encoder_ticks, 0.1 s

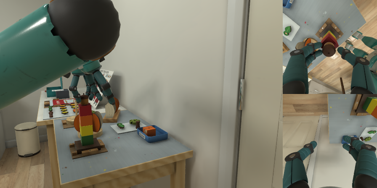R joints 142 83 -78 124 100 -97 -2, 464 -213 245, 40 -11 -91, 28 96 1, 69, tips 0 -44 145, 12 43 146, -12 43 147. L joints 137 41 -75 83 -69 99 -83, 493 -13 213, 0 0 -100, -93 -37 0, 39, tips 0 29 145, 12 -28 146, -12 -27 146. Torso joints 359. Base. Camera 130 -718 361, 68 71 -18, 72 -69 -2
3667,2994,1165,3464,3182,950,2029,69,0,-44,145,12,43,146,-12,43,147,3608,2509,1196,2990,1261,3180,1102,39,0,29,145,12,-28,146,-12,-27,146,359,0,0,2048

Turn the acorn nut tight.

3667,2994,1164,3465,3181,951,2029,69,0,-43,145,12,42,146,-12,42,147,3637,2516,1146,2990,1291,3148,1425,40,0,28,145,12,-28,146,-12,-27,146,359,0,0,2048
